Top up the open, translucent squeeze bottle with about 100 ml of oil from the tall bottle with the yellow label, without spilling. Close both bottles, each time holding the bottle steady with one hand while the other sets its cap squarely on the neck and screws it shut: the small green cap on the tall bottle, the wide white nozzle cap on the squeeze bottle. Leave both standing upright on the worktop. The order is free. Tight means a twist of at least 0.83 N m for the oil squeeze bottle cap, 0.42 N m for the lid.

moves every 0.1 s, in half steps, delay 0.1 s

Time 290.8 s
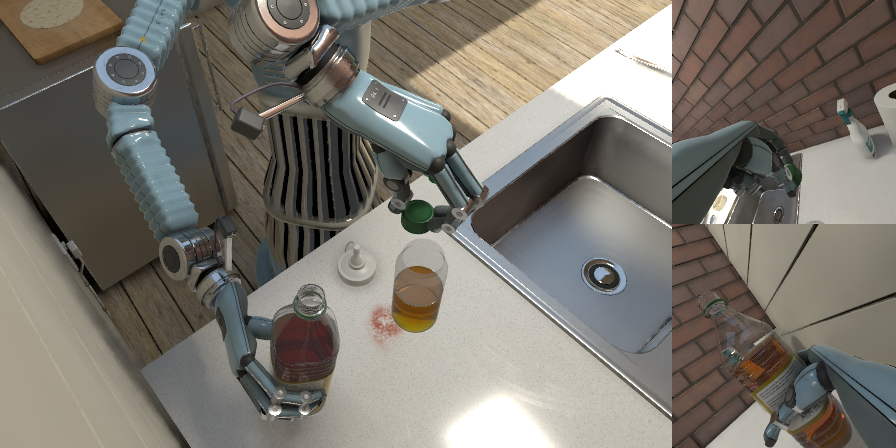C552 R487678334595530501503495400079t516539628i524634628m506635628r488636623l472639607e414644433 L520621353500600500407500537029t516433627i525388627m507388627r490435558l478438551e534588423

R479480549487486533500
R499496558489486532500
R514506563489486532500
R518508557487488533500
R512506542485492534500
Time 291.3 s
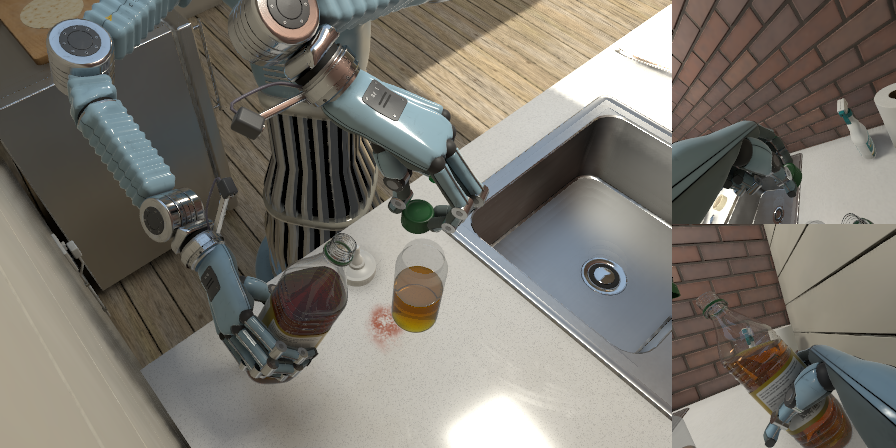C552 R484678348581558507517488402079t516539628i524634628m506635628r488636623l472639607e399634438 L520621353500600500407500537029t516433627i525388627m507388627r490435558l478438551e534588423

R505500524483494534500
R501496513485496534500
R500494504485498532500
R499494503485500532500
R499492503485500532500
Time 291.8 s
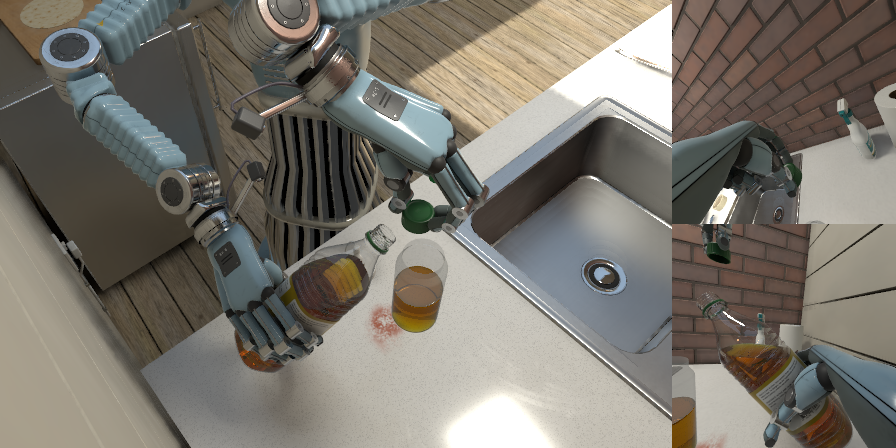C552 R484681352558582499525481405079t516539628i524634628m506635628r488636623l472639607e395640440 L520621353500600500407500537029t516433627i525388627m507388627r490435558l478438551e534588423

R501488504486498529500
R504484505487498527500e509492494
R507482506486500525500e510492494
R505484507488500524500
R504482505491498521500
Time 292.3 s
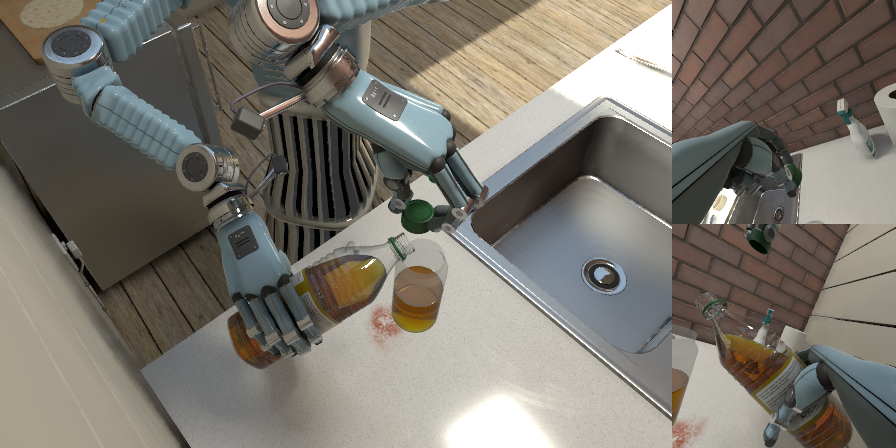C552 R484679352534593487531476408079t516539628i524634628m506635628r488636623l472639607e397638439 L520621353500600500407500537029t516433627i525388627m507388627r490435558l478438551e534588423

R503486503494500513500
R503490503497500508500t500510501i500491500m500496499r500498500l501500500
hold
hold
hold
